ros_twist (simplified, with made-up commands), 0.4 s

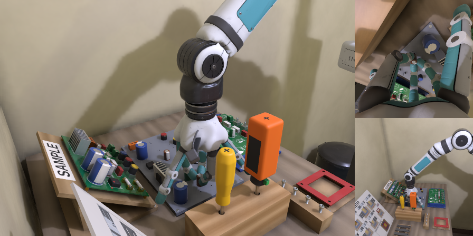R 662 151 40, 0 0 -100, 22 -98 0, 11, tips 0 -12 146, 103 -33 138, 8 11 146, -8 12 146, -101 -33 139. Base. Camera 790 604 420, -16 -88 -45, -98 19 -3

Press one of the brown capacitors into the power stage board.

twist: {linear: {x: -0.032, y: -0.066, z: 0.056}, angular: {x: 0.00, y: 0.00, z: 0.87}}
gripper: {position: 0.000}
thumb: {thumb_x: 0.000, thumb_y: 0.007, thumb_z: -0.005}
index: {index_x: -0.016, index_y: 0.006, index_z: 0.009}
middle: {middle_x: -0.003, middle_y: -0.005, middle_z: -0.003}
ring: {ring_x: 0.002, ring_y: -0.005, ring_z: -0.005}
little: {little_x: 0.015, little_y: 0.005, little_z: 0.008}
cmd_vel: {linear: {x: 0.000, y: 0.000}, angular: {z: 0.000}}
